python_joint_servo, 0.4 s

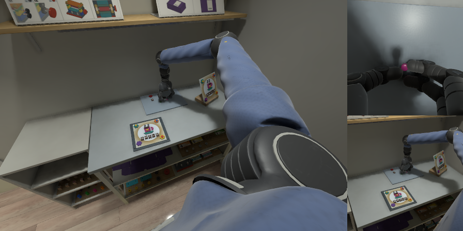R joints 99 52 -121 70 -69 13 38, 851 -619 823, -1 0 -100, 33 94 0, 3, tips 0 -16 159, 15 13 161, -15 8 159. Torso joints 679. Camera 120 -63 1499, 54 -48 -69, -66 -75 0
arm.servo_j([1.733, 0.900, -2.120, 1.217, -1.209, 0.234, 0.669])
arm.gripper.move(0.003)
arm.move_thumb(0.000, -0.016, 0.159)
arm.move_index(0.015, 0.013, 0.161)
arm.move_middle(-0.015, 0.008, 0.159)
torso.move(0.679)

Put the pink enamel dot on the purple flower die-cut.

arm.servo_j([1.782, 0.942, -2.083, 1.399, -1.260, 0.176, 0.790])
arm.gripper.move(0.000)
arm.move_thumb(0.000, -0.013, 0.157)
arm.move_index(0.015, 0.009, 0.159)
arm.move_middle(-0.015, 0.009, 0.159)
